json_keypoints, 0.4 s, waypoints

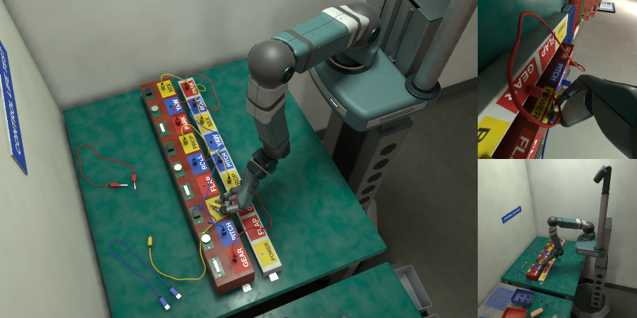R 509 156 82, 79 -28 -54, 34 94 1, 1, tips 14 35 124, 16 58 126, 7 44 66. Base. Camera 689 729 1226, -21 -51 -83, -92 38 0
{"arm": {"points": [413.7, 189.2, 146.3, 505.4, 145.5, 81.6, 512.7, 165.6, 81.8], "thumb": [14.0, 34.9, 124.4], "index": [15.7, 58.1, 125.7], "middle": [6.5, 44.4, 65.9]}, "base": [0.0, 0.0, 0.000]}

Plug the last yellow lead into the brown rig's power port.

{"arm": {"points": [402.2, 187.2, 124.8, 505.0, 145.8, 77.5, 510.7, 165.0, 77.6], "thumb": [15.1, 39.3, 122.7], "index": [17.0, 52.5, 124.2], "middle": [6.5, 44.4, 65.3]}, "base": [-0.1, 0.0, 0.000]}
